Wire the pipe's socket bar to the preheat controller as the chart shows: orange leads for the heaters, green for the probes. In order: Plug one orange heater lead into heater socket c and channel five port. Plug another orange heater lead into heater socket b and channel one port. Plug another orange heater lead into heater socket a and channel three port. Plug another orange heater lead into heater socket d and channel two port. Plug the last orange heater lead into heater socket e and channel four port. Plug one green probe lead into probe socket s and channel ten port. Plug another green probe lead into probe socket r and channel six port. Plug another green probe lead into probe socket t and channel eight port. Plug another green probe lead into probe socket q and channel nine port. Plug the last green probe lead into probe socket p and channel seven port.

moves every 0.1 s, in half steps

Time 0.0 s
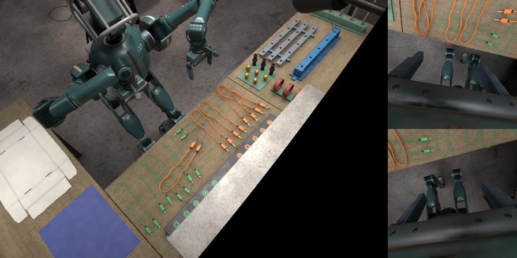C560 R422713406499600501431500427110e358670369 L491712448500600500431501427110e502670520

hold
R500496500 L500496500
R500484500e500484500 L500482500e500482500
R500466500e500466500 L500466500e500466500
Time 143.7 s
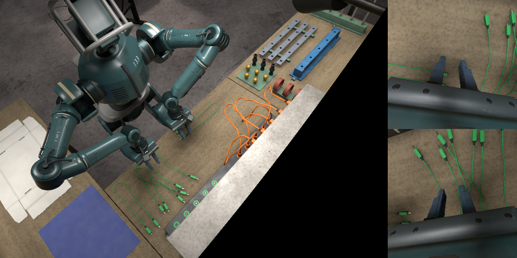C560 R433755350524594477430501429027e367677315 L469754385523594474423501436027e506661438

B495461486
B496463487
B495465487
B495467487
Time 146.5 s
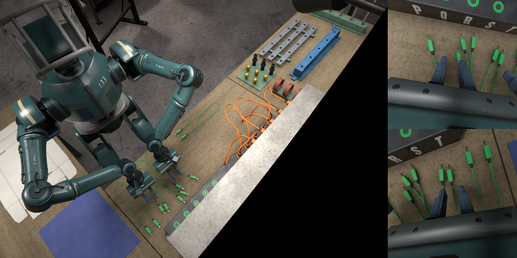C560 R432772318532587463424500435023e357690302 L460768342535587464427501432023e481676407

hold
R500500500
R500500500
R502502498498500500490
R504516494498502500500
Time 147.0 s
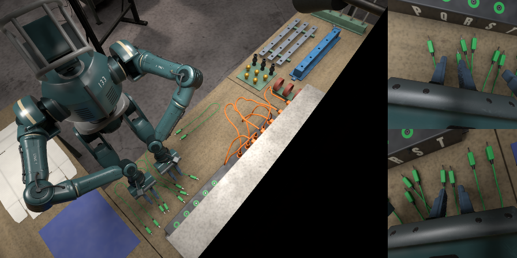C560 R433772318533587463425501434020e358690302 L460768341535586464427501432023e481676407

R508532490498506500500
R508544492
R506544496
R502534496500502500500
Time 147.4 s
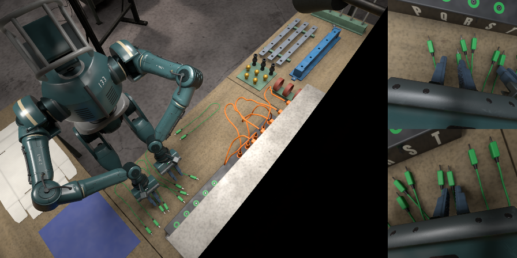C560 R434780316532587461423500436013e360695303 L460768341535586464427501432023e481676407

R502522498
R500512500
hold
R500500500
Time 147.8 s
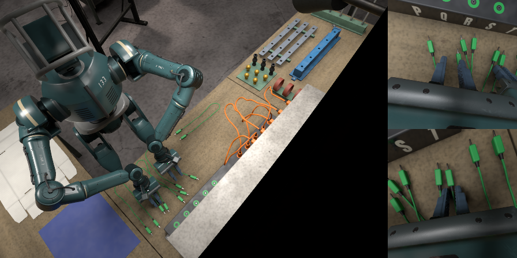C560 R434783316531587461422500437013e361697304 L460768341535586464427501432023e481676407

R500498500500500498493
hold
R500500500500500500500
hold
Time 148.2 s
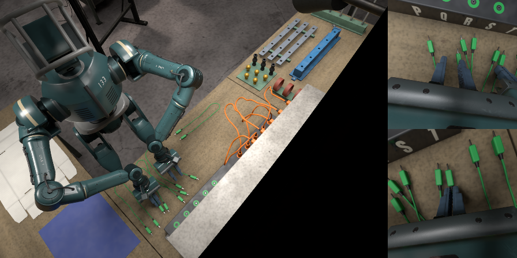C560 R434783316532586461422500437005e361697304 L460768341535586464427501432023e481676407

R500498500
R494490496500506500500
R488484490500512500500
R486496490500514500500
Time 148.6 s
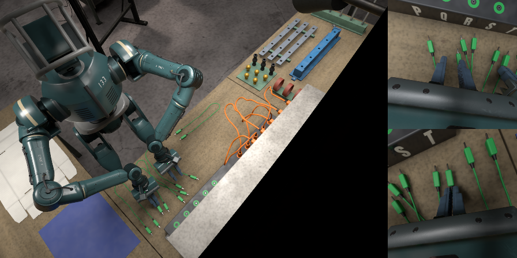C560 R433781315530587460419500441005e360696303 L460768341535586464427501432023e481676407

R490512492500510500509
R494514494500506500500
R498506498
hold
R500498500
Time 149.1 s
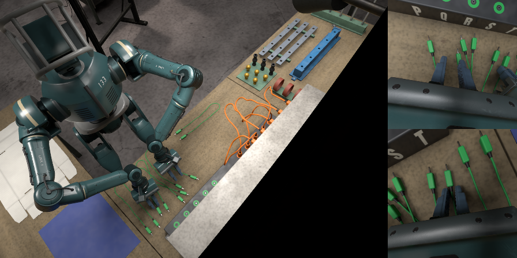C560 R431783314528587458417500445014e360698304 L460768341535586464427501432023e481676407

R502490500
R502480496
R506470490
R509466482502500500508
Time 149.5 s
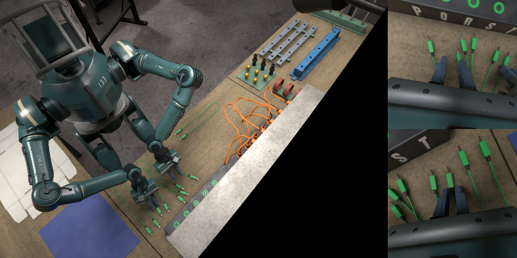C560 R432780313528586458417500444014e359696303 L460768341535586464427501432023e481676407

R511474482
R509484484
R506494492
hold
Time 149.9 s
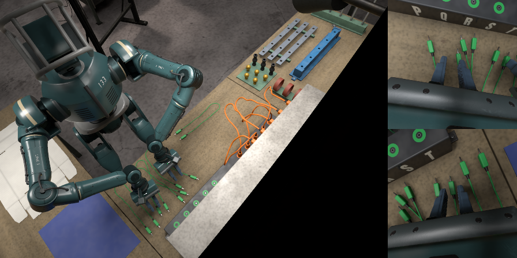C560 R434776310528587459417501444022e358693302 L460768341535586464427501432023e481676407

hold
hold
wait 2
R504514498500500500503
R506526494
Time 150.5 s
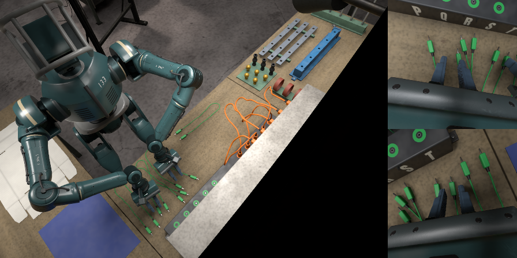C560 R435777310528587459417501444025e359694303 L460768341535586464427501432023e481676407

R506534492
R504534494
R504526496
R502518498500502500475
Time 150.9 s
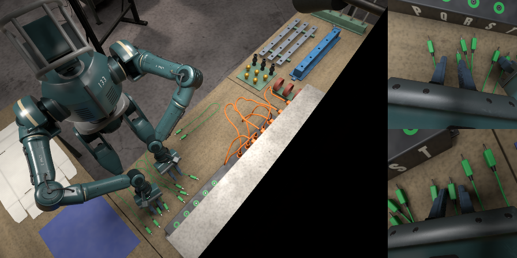C560 R436783308528587459417501445024e360698304 L460768341535586464427501432023e481676407

hold
R502504502500500500500
hold
R500502500e502494500
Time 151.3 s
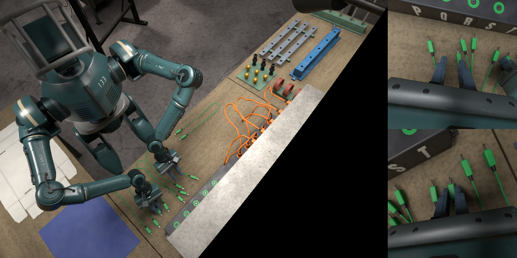C560 R435784308527587458416500445011e361698304 L460768341535586464427501432023e481676407

R498490500502500498500
R490474496502504494500 L498500496
R467460483505510484500 L486502486500502500500
R441456472509518476500 L471504471500506500500
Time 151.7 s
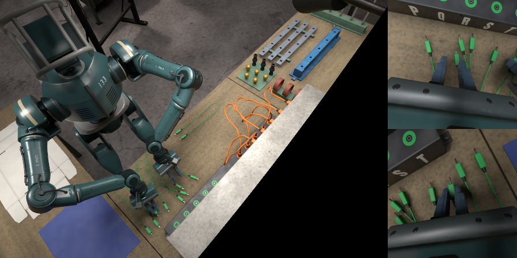C560 R431778306532586459414508449011e356695302 L459769340535586463426501433023e480677406

R421466461515524466500 L448508448500512500500
R411478459517528463500 L430510430500516500500
R415490463517526465500 L424510426500518500500
R431494468515520470500 L432508434498516500500
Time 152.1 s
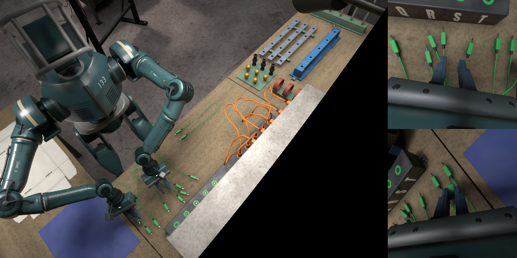C560 R414773298545581462412534468011e328695297 L445771325531586460419502441023e472680395

R453500478511514480500 L452508452498512500500
R470500485506510488500 L469506469500508500500
R486500494502504494500 L484502485
hold
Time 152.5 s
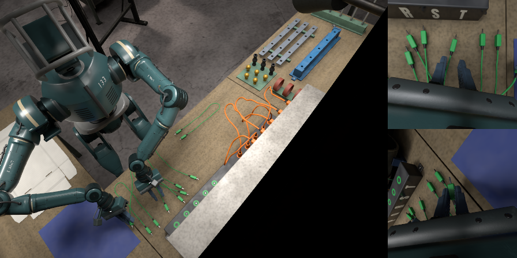C560 R409773295550579463413543474011e316697298 L439772320529586459416502445023e466683389

hold
hold
L510508486498502500500
L521518473498504500500
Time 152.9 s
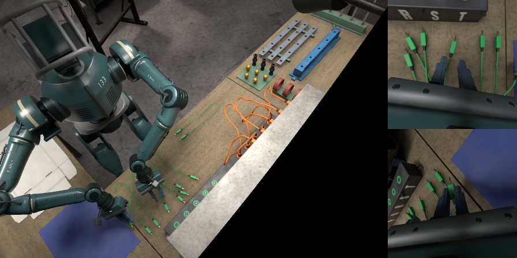C560 R409773295550579463413543474011e316697298 L441772318528586458416501446023e466683389

L525530465500506500500
L525536465500506500500
L519538473
L513536482500502500500
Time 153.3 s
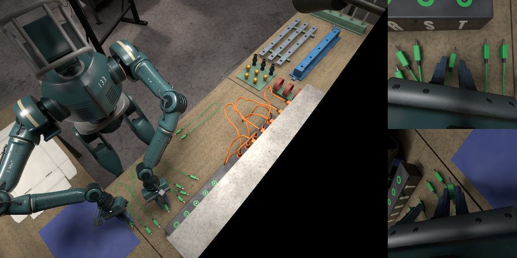C560 R409773295549579463413542474011e316697298 L446780312527586457414501449023e464689388

L506526490
L502518496500500500477
L500508498
hold
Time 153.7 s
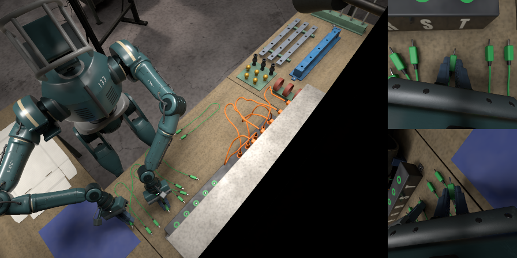C560 R409773295549579463413542474011e316697298 L446783311527586457414501449012e463692387

hold
R500498500 L500500500
R504488500500498502500 L500484502500500504500
R508474502498494504500 L500462504498496512500
R518454505496488508500e518464495 L506438504493482534500
